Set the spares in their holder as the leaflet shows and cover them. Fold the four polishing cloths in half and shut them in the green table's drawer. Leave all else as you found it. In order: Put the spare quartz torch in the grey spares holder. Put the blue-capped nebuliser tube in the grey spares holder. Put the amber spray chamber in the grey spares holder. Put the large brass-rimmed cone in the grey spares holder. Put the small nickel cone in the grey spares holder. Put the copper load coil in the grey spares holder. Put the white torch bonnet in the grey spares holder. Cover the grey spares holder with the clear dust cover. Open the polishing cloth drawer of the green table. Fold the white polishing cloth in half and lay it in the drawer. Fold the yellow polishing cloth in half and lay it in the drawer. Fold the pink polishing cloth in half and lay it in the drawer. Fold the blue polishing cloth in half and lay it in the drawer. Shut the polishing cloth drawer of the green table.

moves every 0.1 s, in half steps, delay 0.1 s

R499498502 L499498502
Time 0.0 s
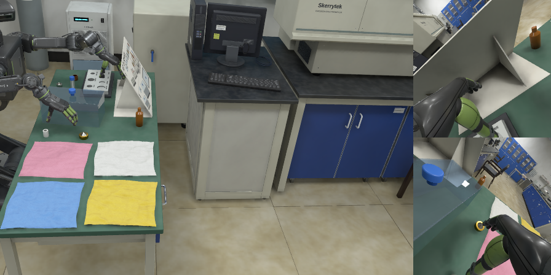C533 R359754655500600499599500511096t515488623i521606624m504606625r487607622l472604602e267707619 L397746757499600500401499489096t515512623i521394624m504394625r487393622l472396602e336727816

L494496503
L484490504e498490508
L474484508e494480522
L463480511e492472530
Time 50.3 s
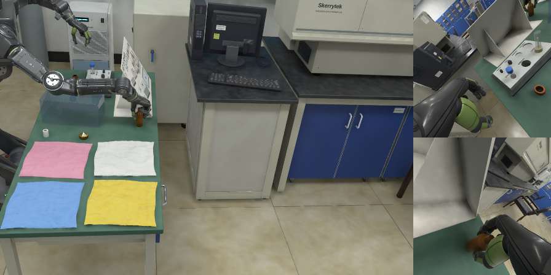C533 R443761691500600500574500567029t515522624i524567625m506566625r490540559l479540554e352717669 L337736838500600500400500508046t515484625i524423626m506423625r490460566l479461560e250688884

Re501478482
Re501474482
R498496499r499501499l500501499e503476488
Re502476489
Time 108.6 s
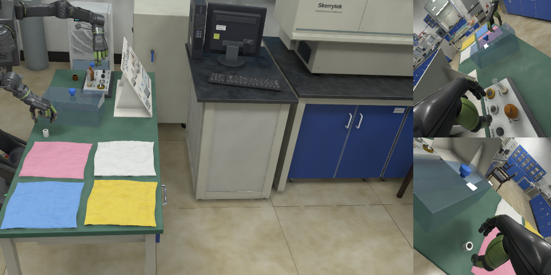C533 R341753652500600500597500525050t515514624i524579625m506579625r490540566l478539559e244696635 L371738785500600500471500596043t514482625i524424625m506424625r490459565l479461559e309694855

L438496535500494500500m500499500
L436502534499494502500t500502500i500498500m500498500
L435506532499492502500e443496546
L434508529500492500500t500502500m500498500e440496544
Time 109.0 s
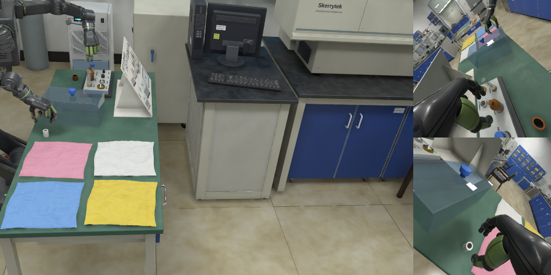C533 R341753652500600500597500525050t515514624i524579625m506579625r490540566l478539559e244696635 L358736792500600500466500594046t515484625i524422625m506422625r490459565l479461559e298694866

L435512527500492500500i500499500e441500537
L437520525500492500500e441504533
L444536521499494502500e448512525
L457550514499494502500
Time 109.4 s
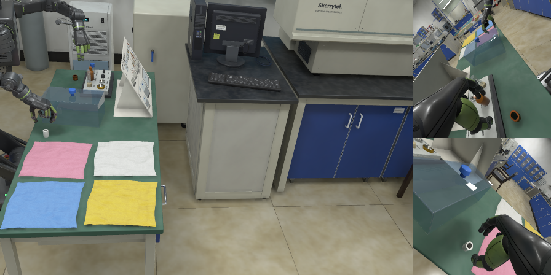C533 R341753652500600500597500525050t515514624i524579625m506579625r490540566l478539559e244696635 L344740798500600500460500592049t515485625i524421625m506421626r490459565l479461559e285694875

L472556509
L481554505500498500500
L489542503
L493530500
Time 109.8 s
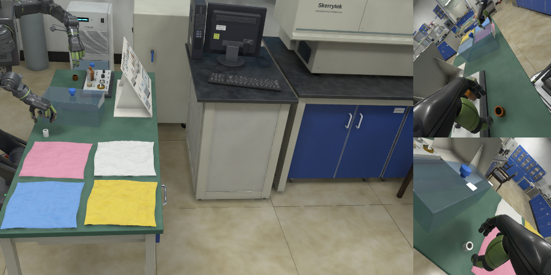C533 R341753652500600500597500525050t515514624i524579625m506579625r490540566l478539559e244696635 L337751800500600500457500590050t515485625i524421625m506421626r490459565l479461559e278698877

L496516502
L499506502
hold
hold
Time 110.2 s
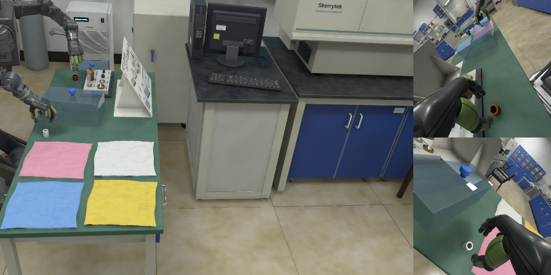C533 R341753652500600500597500525050t515514624i524579625m506579625r490540566l478539559e244696635 L335755800500600500457500590050t515485625i524421625m506421626r490459565l479461559e277700877

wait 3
L502500501
hold
hold
L501508503500498500500
L501516503
L499524502
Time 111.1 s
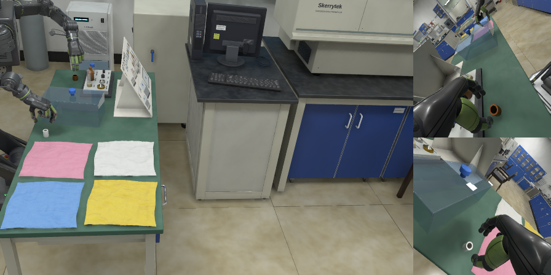C533 R341753652500600500597500525050t515514624i524579625m506579625r490540566l478539559e244696635 L336756800500600500456500590050t515485625i524421625m506421626r490459565l479461559e277701877

L500528500
L502532501
L502530501
L501530503
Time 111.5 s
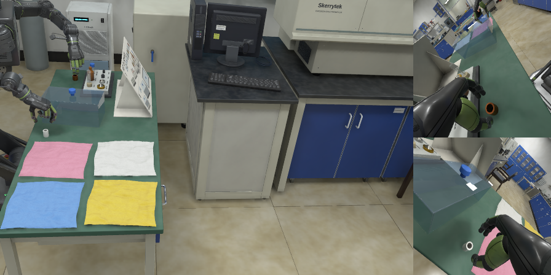C533 R341753652500600500597500525050t515514624i524579625m506579625r490540566l478539559e244696635 L336762799500600500456500590050t515485625i524421625m506421626r490459565l479461559e277704877

L499530502e502510497
L499526502e504504498
L501518503
L502508501
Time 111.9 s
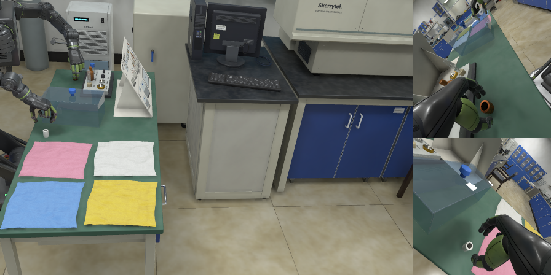C533 R341753652500600500597500525050t515514624i524579625m506579625r490540566l478539559e244696635 L336769799500600500456500590050t515485625i524421625m506421626r490459565l479461559e277706876

hold
L499500502
hold
hold
hold
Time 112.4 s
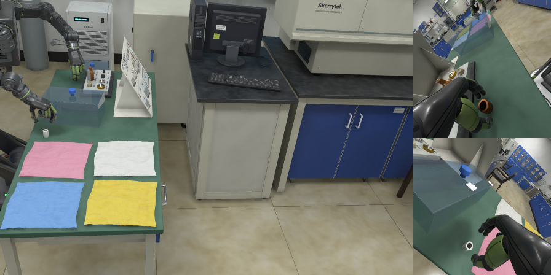C533 R341753652500600500597500525050t515514624i524579625m506579625r490540566l478539559e244696635 L336770799500600500456500590050t515485625i524421625m506421626r490459565l479461559e277706876

Lt500495500i500505500m500505500
hold
Lt500495500i500505500m500505500
Lt500495500i500505500m500505500
Lt500496500i500505500m500505500
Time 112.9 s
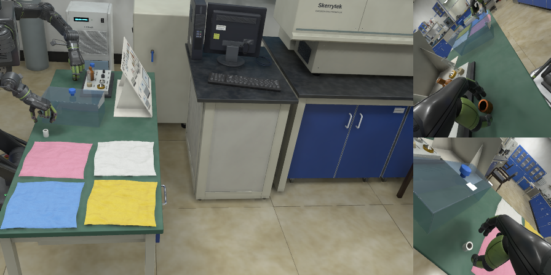C533 R341753652500600500597500525050t515514624i524579625m506579625r490540566l478539559e244696635 L336770800500600500456500590039t515480625i524426625m506426626r490459565l479461559e277706876

Lt500495500i500504500m500505500
Lt500495500i500504500m500505500
Lt500495500i500504500m500505500
Lt500495500i500504500m500505500
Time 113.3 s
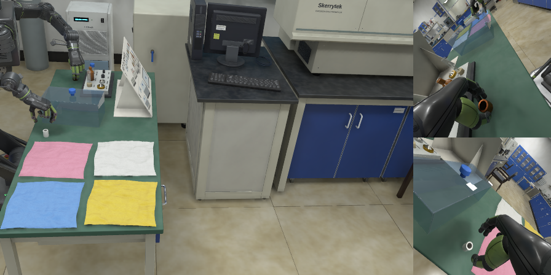C533 R341753652500600500597500525050t515514624i524579625m506579625r490540566l478539559e244696635 L336770800500600500456500590029t515475625i524431625m506432626r490459565l479461559e277706876

Lt500497500i500505500m500506500
Lt500500499i500505500m500500499
Li500505500
Lt500493499i500501500m500504499
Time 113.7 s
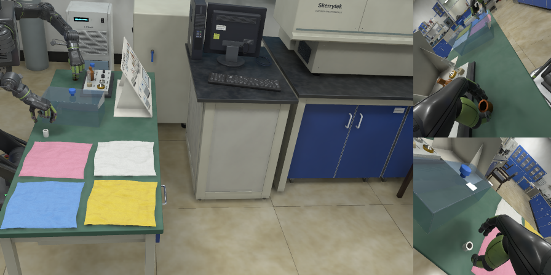C533 R341753652500600500597500525050t515514624i524579625m506579625r490540566l478539559e244696635 L336770799500600500456500590024t515475625i524437626m506435626r490459565l479461559e277706876

Lt501487498i499502499m500507499r500500498l500499499
Lm500506499r500500497l501500497
Lt501488497i499503499m500506498l501500497
Lt500488497i499504499r500500497l501499497
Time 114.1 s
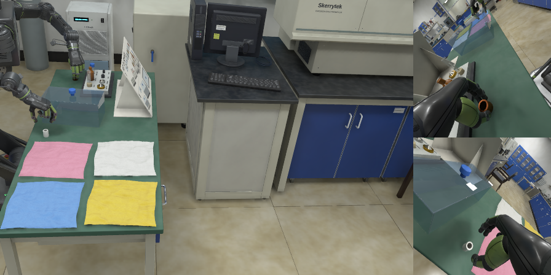C533 R341753652500600500597500525050t515514624i524579625m506579625r490540566l478539559e244696635 L336770800500600500456500590022t516473625i523437626m506436626r490459564l479461558e277706876

Lm500507497r500500497l501500498
Ll500500498
Lr500500497l500500498
hold
Lr499499497l500499498
hold
